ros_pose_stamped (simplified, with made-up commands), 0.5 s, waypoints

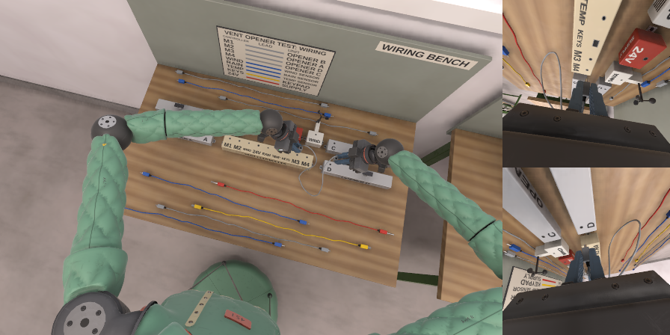R 735 -281 119, -1 58 -81, -100 0 2, 13. L 741 -116 124, -1 -57 -82, 100 -1 0, 13. Base. Camera 304 -46 1265, 27 7 -96, 24 -97 0
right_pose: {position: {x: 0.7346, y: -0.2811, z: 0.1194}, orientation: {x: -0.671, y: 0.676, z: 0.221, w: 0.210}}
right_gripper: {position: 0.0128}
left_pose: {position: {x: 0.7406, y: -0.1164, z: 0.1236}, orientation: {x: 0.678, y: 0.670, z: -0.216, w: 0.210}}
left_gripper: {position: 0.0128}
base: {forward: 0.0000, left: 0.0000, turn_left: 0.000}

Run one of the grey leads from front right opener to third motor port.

right_pose: {position: {x: 0.7355, y: -0.2804, z: 0.1151}, orientation: {x: -0.671, y: 0.676, z: 0.220, w: 0.212}}
right_gripper: {position: 0.0000}
left_pose: {position: {x: 0.7412, y: -0.1173, z: 0.1184}, orientation: {x: 0.676, y: 0.672, z: -0.214, w: 0.215}}
left_gripper: {position: 0.0005}
